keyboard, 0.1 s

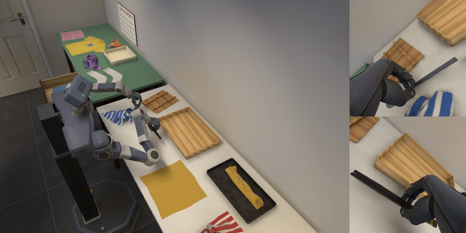R -146 1271 1302, 0 100 0, 86 0 50, 11, tips 15 32 124, 23 58 125, 6 58 125, -10 43 56, -22 42 51. L -295 1252 1559, 0 100 0, -86 0 -51, 5, tips 16 -35 124, 25 -55 126, 7 -56 126, -10 -42 56, -22 -42 51. Base. Camera 2159, 0 66 75, 100 0 0

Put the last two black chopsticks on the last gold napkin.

R> x11 index 0 -1 0 L> x5 B -1 -4 0.0
